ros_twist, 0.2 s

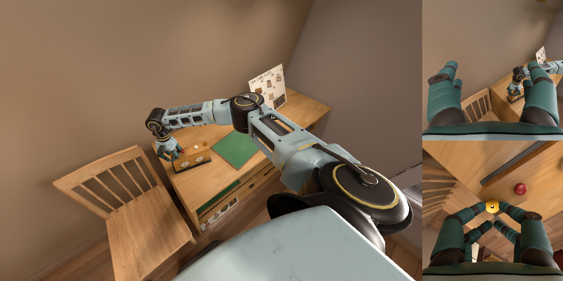R 539 -96 130, 0 0 -100, -65 -76 0, 18, tips 18 -18 131, 19 17 131, -19 9 128, -19 -8 128. L 436 198 561, 79 -60 -14, -61 -79 -1, 112, tips 19 66 131, 19 -66 131, -19 -66 131, -19 66 131. Base. Head -33 48. Camera 119 -42 674, 55 -37 -75, -55 -83 0

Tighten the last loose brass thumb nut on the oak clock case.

right_twist: {linear: {x: 0.034, y: 0.016, z: 0.000}, angular: {x: 0.01, y: -0.02, z: -2.05}}
right_gripper: {position: 0.003}
right_thumb: {thumb_x: 0.000, thumb_y: 0.000, thumb_z: 0.000}
right_index: {index_x: 0.000, index_y: -0.007, index_z: 0.000}
right_middle: {middle_x: 0.000, middle_y: 0.000, middle_z: 0.000}
right_ring: {ring_x: 0.000, ring_y: 0.000, ring_z: 0.000}
left_twist: {linear: {x: 0.000, y: 0.000, z: 0.000}, angular: {x: 0.00, y: 0.00, z: 0.00}}
left_gripper: {position: 0.112}
left_thumb: {thumb_x: 0.000, thumb_y: 0.000, thumb_z: 0.000}
left_index: {index_x: 0.000, index_y: 0.000, index_z: 0.000}
left_middle: {middle_x: 0.000, middle_y: 0.000, middle_z: 0.000}
left_ring: {ring_x: 0.000, ring_y: 0.000, ring_z: 0.000}
cmd_vel: {linear: {x: 0.000, y: 0.000}, angular: {z: 0.00}}
head: {pan: 0.00, tilt: 0.00}
